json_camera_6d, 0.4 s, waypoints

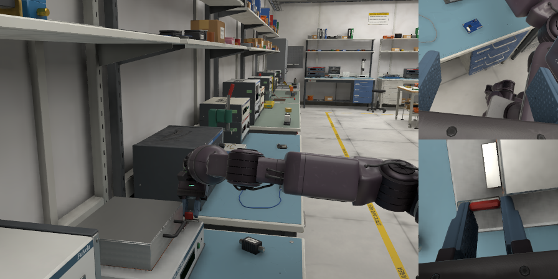R -63 242 1329, -11 92 -38, -98 -4 18, 28. L 465 2 613, -60 35 72, 71 -17 68, 94. Camera 1467, 0 -98 -21
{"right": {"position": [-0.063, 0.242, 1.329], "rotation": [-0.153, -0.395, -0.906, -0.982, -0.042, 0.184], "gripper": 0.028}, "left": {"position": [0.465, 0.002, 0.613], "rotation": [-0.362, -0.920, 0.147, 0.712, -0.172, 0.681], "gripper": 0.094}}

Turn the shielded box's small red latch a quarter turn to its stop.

{"right": {"position": [-0.064, 0.241, 1.329], "rotation": [-0.141, -0.396, -0.908, -0.984, -0.048, 0.174], "gripper": 0.042}, "left": {"position": [0.465, 0.002, 0.613], "rotation": [-0.362, -0.920, 0.147, 0.712, -0.172, 0.681], "gripper": 0.094}}
